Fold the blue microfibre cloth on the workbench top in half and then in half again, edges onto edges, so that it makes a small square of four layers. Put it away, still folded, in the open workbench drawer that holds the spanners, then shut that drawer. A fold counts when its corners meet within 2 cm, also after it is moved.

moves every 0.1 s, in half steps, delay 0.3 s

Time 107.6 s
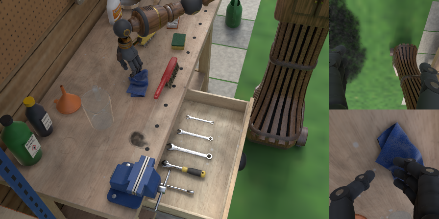C551 R447777533500600500582500442034t500474645i523525647m500525646r477524647e520725578 L716723461500600500405500532126t500576645i523426647m500426647r477426647e761623521

R499506508500474500500
R499506506500476500500
R499504506500478500500
R498504504500482500500
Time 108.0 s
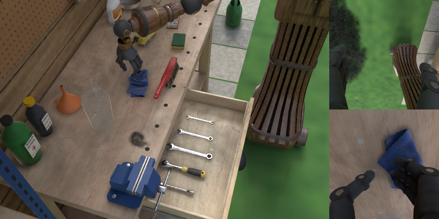C551 R447779535500600500593500463034t500474645i523525647m500525646r477524647e520725579 L716723461500600500405500532126t500576645i523426647m500426647r477426647e761623521

R498502504500486500500
hold
hold
R501500502
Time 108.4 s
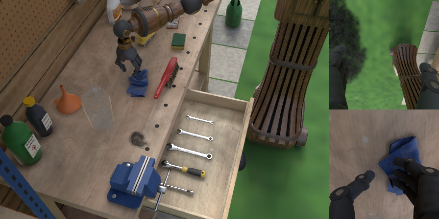C551 R446780536500600500598500479034t500474645i523525647m500525646r477524647e520725579 L716723461500600500405500532126t500576645i523426647m500426647r477426647e761623521

hold
R500502500
R500514500
R502526499
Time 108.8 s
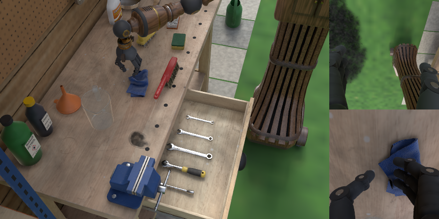C551 R446781536500600500598500482034t500474645i523525647m500525646r477524647e520725579 L716723461500600500405500532126t500576645i523426647m500426647r477426647e761623521

R502532499499500498500
R502534499
R502532499
R500528500
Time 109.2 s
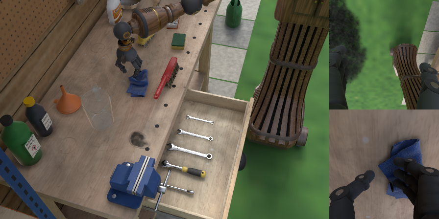C551 R447784536500600500598500482034t500474645i523525647m500525646r477524647e521726578 L716723461500600500405500532126t500576645i523426647m500426647r477426647e761623521

R500516500500500500500
hold
R500510500502500499500i500501500m500500501r500501500
hold
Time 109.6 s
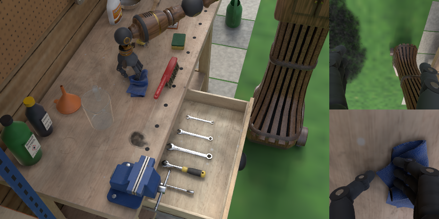C551 R447790536501600500598499482034t500474645i523525647m500525646r477524647e522727576 L716723461500600500405500532126t500576645i523426647m500426647r477426647e761623521

hold
Rt500505500i500497500m500496500r500496500
Ri500496500m500495500
R497506500t500505500r500496500
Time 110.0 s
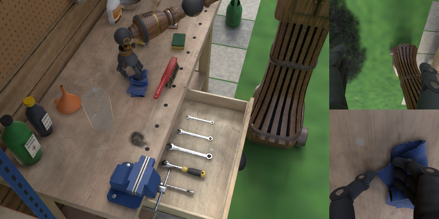C551 R447790536502600500598498482033t500474645i523524646m500524646r477524646e521726575 L716723461500600500405500532126t500576645i523426647m500426647r477426647e761623521

Rt500505500i500496500m500495500r500496500
Rt500505500i500496500m500495500r500496500
Rt500505500m500495500r500496501
Rt500505500i500496501m500495500r500496501
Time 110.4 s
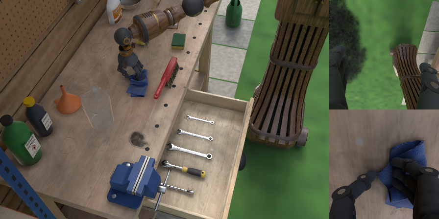C551 R447790536502600500598498482026t500478645i523521646m500521647r477521646e521726575 L717723461500600500405500532126t500576645i523426647m500426647r477426647e761623521

Rt500505500m500495500r500496500
R498508501t500505500i500496501m500495500r500495500
Rt500505500i500495500m500495500r500495500
Rt500505500i500495500m500495500r500495500
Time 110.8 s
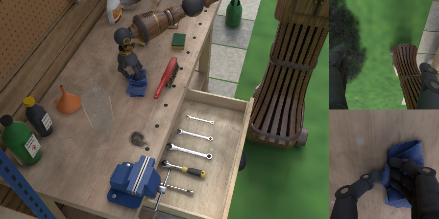C551 R447790536502600500598498482017t500483645i523518646m500517647r477517647e521726575 L716723461500600500405500532126t500576645i523426647m500426647r477426647e761623521

Rt500505500i500495500m500495500r500495500
Rt500505500i500495500m500495500r500495500
Rt500506500i500495500m500494500r500495500
Rt500506499i500495500r500495500
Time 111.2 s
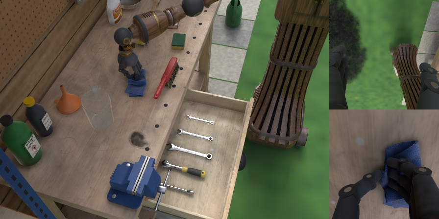C551 R447790536502600500598498482008t500487645i523514647m500513647r477513647e521726575 L716723461500600500405500532126t500576645i523426647m500426647r477426647e761623521

Rt500502499i500495500m500499499r500495500
Ri500494500r500495500
Ri500494500r500494500
Ri500494500r500494500
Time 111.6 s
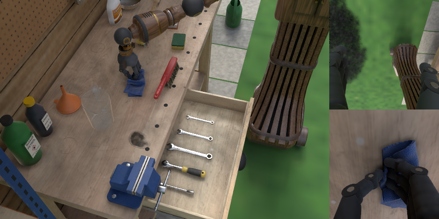C551 R447790536502600500598498482003t500490646i523509647m500511648r477508647e521726575 L717723461500600500405500532126t500576645i523426647m500426647r477426647e761623521

Rt500505498i500498499m500498499r500498499
Rt500509497i500497498m500496499r500498498
Rt500510496i500497497m500495498r500497497
Rr500497498
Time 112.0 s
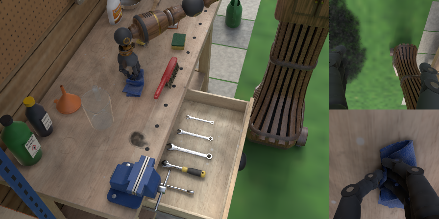C551 R447790536502600500598498482004t500490646i523505648m500511647r477504647e521726575 L717723461500600500405500532126t500576645i523426647m500426647r477426647e761623521

Ri500497499r500497499
Rm500494499
hold
hold
R501486502
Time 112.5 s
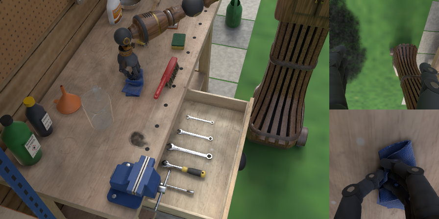C551 R447790536502600500598498482003t500492645i523502645m500512647r477503646e521726575 L716723461500600500405500532126t500576645i523426647m500426647r477426647e761623521

R503466500501500502500
R507454500500500503500
R509450499500502503500
R510452497497508500500
R511456492498518497500
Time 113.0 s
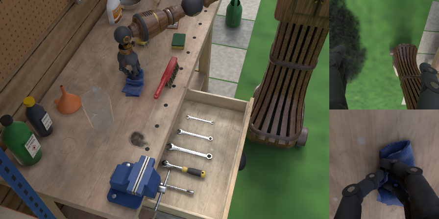C551 R447787536501600500598499482003t500492645i523501645m500513647r477502646e521727577 L716723461500600500405500532126t500576645i523426647m500426647r477426647e761623521

R512460489496522495500
R513462488494524495500
R513462491494524495500
R516462491495524494500
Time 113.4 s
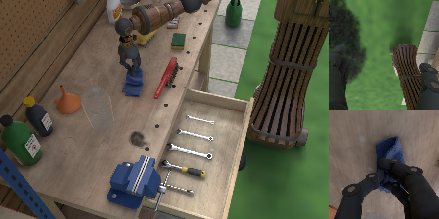C551 R449777535501600499597499475003t500492645i523501645m500513648r477501645e520726582 L716723461500600500405500532126t500576645i523426647m500426647r477426647e761623521

R515462489495524494500
R513462488495524496500
R513462488495524496500
R515462489495524494500
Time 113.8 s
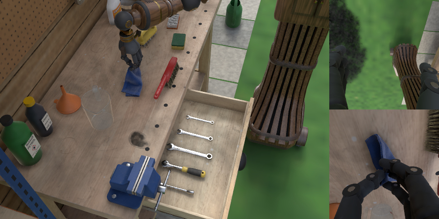C551 R452770532503600495592495461003t500493645i523501645m500513648r477501645e519724584 L716723461500600500405500532126t500576645i523426647m500426647r477426647e761623521

R515462489495524494500
R515462489494524495500
R515462489494524495500
R515462489495524496500
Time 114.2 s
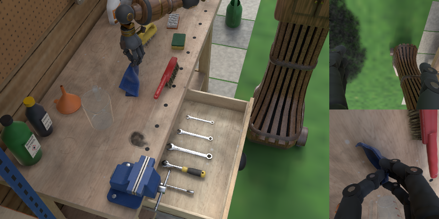C551 R455760529506599490581489443003t500493645i523501645m500513648r477501645e518723586 L716723461500600500405500532126t500576645i523426647m500426647r477426647e761623521

R515462489496524495500
R515462489495524494500
R515462489494524495500
R515464489495524496500
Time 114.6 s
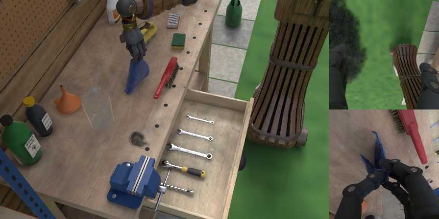C551 R458753527507599485571485431003t500493645i523501645m500513648r477501645e517721588 L716723461500600500405500532126t500576645i523426647m500426647r477426647e761623521

R513466491496522495500
R511468492496518495500
R510474493495514496500
R506482495496512498500
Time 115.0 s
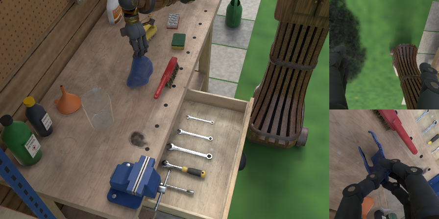C551 R462744524506598480555480419002t500493645i523501645m500514648r477501645e516719590 L716723461500600500405500532126t500576645i523426647m500426647r477426647e761623521

R503490498
hold
hold
hold
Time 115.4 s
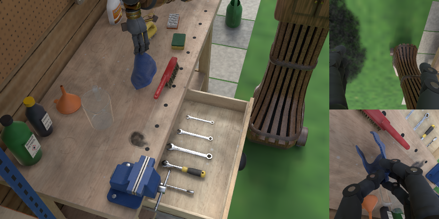C551 R464739522506597476544476414002t500493645i523501645m500514648r477501645e516717591 L716723461500600500405500532126t500576645i523426647m500426647r477426647e761623521

hold
hold
hold
hold
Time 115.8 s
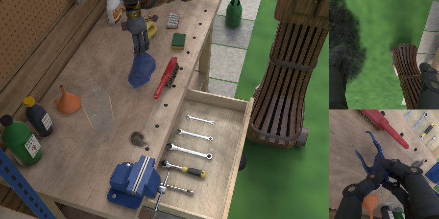C551 R464738522506597476543476413002t500493645i523501645m500514648r477501645e516717591 L716723461500600500405500532126t500576645i523426647m500426647r477426647e761623521

hold
hold
hold
hold
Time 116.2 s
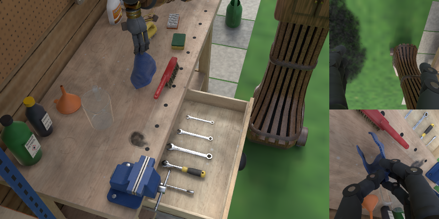C551 R464738522506597476543476413002t500493645i523501645m500514648r477501645e516717591 L716723461500600500405500532126t500576645i523426647m500426647r477426647e761623521

hold
hold
hold
hold
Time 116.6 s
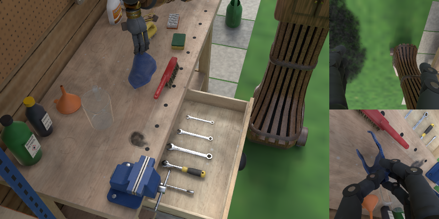C551 R464738522506597476543476413002t500493645i523501645m500514648r477501645e516717591 L716723461500600500405500532126t500576645i523426647m500426647r477426647e761623521

hold
hold
hold
hold
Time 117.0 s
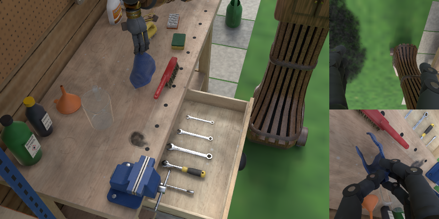C551 R464738522506597476544476413002t500493645i523501645m500514648r477501645e516717591 L716723461500600500405500532126t500576645i523426647m500426647r477426647e761623521

hold
hold
hold
hold
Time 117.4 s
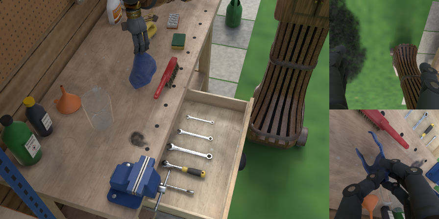C551 R464738522506597476543476413002t500493645i523501645m500514648r477501645e516717591 L716723461500600500405500532126t500576645i523426647m500426647r477426647e761623521

hold
hold
hold
hold
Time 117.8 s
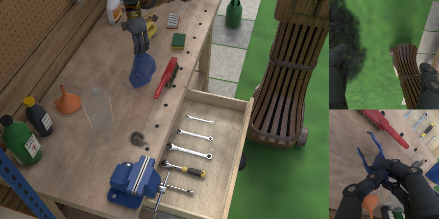C551 R464738522506597476544476413002t500493645i523501645m500514648r477501645e516717591 L716723461500600500405500532126t500576645i523426647m500426647r477426647e761623521

hold
hold
hold
hold
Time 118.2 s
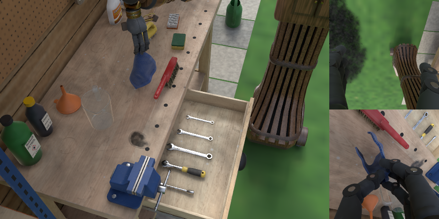C551 R464738522506597476544476413002t500493645i523501645m500514648r477501645e516717591 L716723461500600500405500532126t500576645i523426647m500426647r477426647e761623521

hold
hold
hold
hold
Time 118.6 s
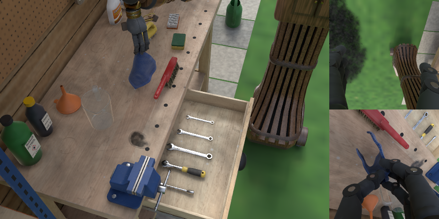C551 R464738522506597476543476413002t500493645i523501645m500514648r477501645e516717591 L716723461500600500405500532126t500576645i523426647m500426647r477426647e761623521

hold
hold
hold
hold
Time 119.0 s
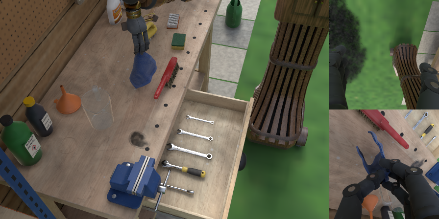C551 R464738522506597476543476413002t500493645i523501645m500514648r477501645e516717591 L716723461500600500405500532126t500576645i523426647m500426647r477426647e761623521

hold
hold
hold
hold
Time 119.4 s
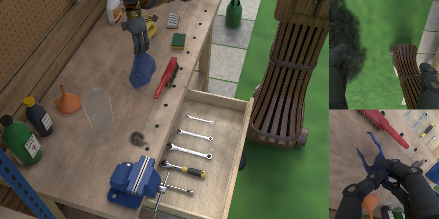C551 R464738522506597476544476413002t500493645i523501645m500514648r477501645e516717591 L716723461500600500405500532126t500576645i523426647m500426647r477426647e761623521

hold
hold
hold
hold
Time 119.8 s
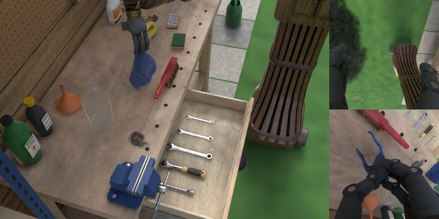C551 R464738522506597476544476413002t500493645i523501645m500514648r477501645e516717591 L716723461500600500405500532126t500576645i523426647m500426647r477426647e761623521

R501500502500494503500
R500500500500484503500
R500500500499480506500
R502500499499478506500
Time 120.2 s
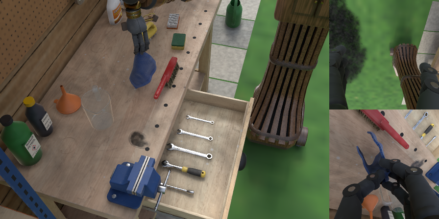C551 R464738522506597476544476413002t500493645i523501645m500514648r477501645e516717591 L716723461500600500405500532126t500576645i523426647m500426647r477426647e761623521

R501500502499478506500
R500498500499478506500
R500498500500476507500
R500500500500476507500
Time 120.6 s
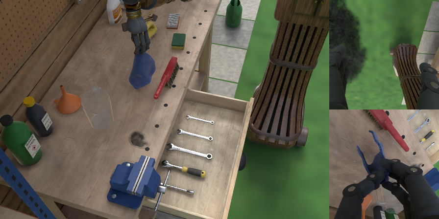C551 R464739522506597477556477420002t500493645i523501645m500514648r477501645e516717591 L716723461500600500405500532126t500576645i523426647m500426647r477426647e761623521

R501500502499478506500
R501500502499478506500
R501500502497476507500
R500500500497476507500
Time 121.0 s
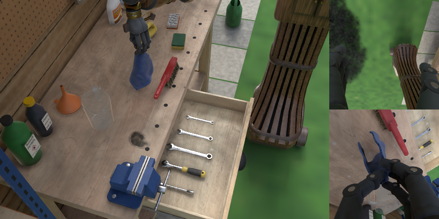C551 R464739522506597477570480432002t500494645i523501645m500514648r477501645e516717590 L716723461500600500405500532126t500576645i523426647m500426647r477426647e761623521

R500498500499478506500
R502498499499478506500
R500500500500478507500
R501500502500478507500
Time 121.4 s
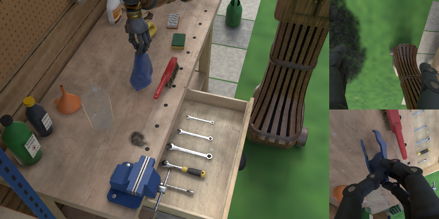C551 R464739522505597477582483445002t500494645i523501645m500514648r477501645e516717591 L716723461500600500405500532126t500576645i523426647m500426647r477426647e761623521

R501498502499476506500
R500498503497476507500
R500500500497478507500
R500500500499478506500
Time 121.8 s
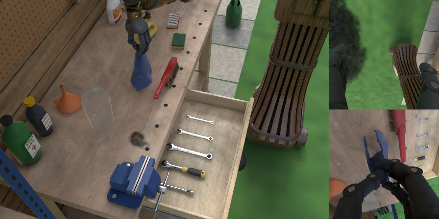C551 R464739522505597478590486458002t500494645i523501645m500514648r477501645e516718591 L716723461500600500405500532126t500576645i523426647m500426647r477426647e761623521

R500502500499478506500
R500504503500478507500
R495512511504484505500
R491522521507490503500
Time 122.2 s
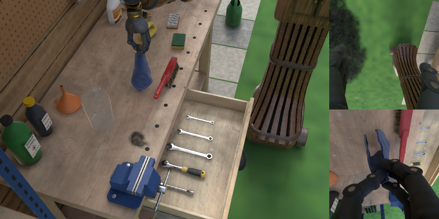C551 R464739522504597478596490474002t500494645i523501645m500514648r477501645e516718591 L716723461500600500405500532126t500576645i523426647m500426647r477426647e761623521

R485534531508494501500
R481540536510498500500
R480540537509500499500
R480540537507500500500
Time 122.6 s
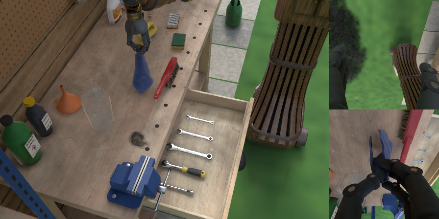C551 R463742524504598481599494489002t500494644i523501645m500514648r477501645e516718592 L716723461500600500405500532126t500576645i523426647m500426647r477426647e761623521

R483542537507500500500
R484542539507500500500
R483540537508500501500
R481540538507500503500
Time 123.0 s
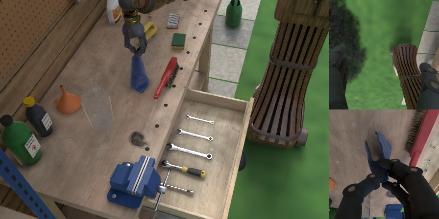C551 R459751532504599487599495489002t500494644i523501645m500514648r477501645e516719596 L716723461500600500405500532126t500576645i523426647m500426647r477426647e761623521

R483540537507500503500
R483538537508500504500
R485532531505500504500
R489524523504500502500
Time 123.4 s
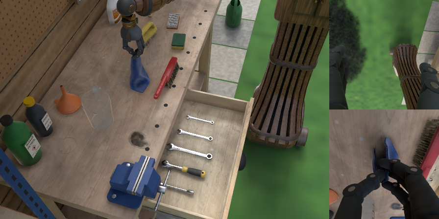C551 R455760541504600493599496489002t500494644i523501645m500514648r477501645e516719600 L716723461500600500405500532126t500576645i523426647m500426647r477426647e761623521

R494514512
R498504504
hold
hold
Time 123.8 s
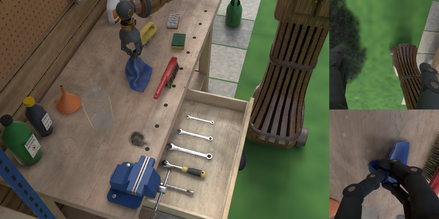C551 R451767547502600497599498489002t500494644i523501645m500514648r477501645e517719603 L716723461500600500405500532126t500576645i523426647m500426647r477426647e761623521

hold
hold
R495480511501500502500
R491460521
R487448529503500500500
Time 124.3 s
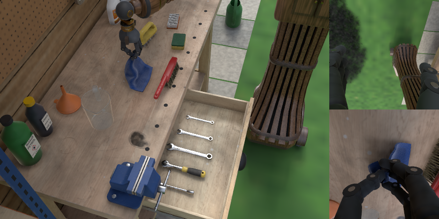C551 R451768548502600497599498489002t500494645i523501645m500514648r477501645e517719603 L716723461500600500405500532126t500576645i523426647m500426647r477426647e761623521

R485446533503500500500
R483446535503500500500
R481448538503500500500
R480454541
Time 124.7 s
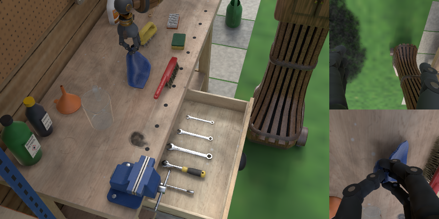C551 R449761552501600498599499489002t500494645i523501645m500514648r477501645e516715605 L716723461500600500405500532126t500576645i523426647m500426647r477426647e761623521

R478460545
R476462549
R476464549
R478468548
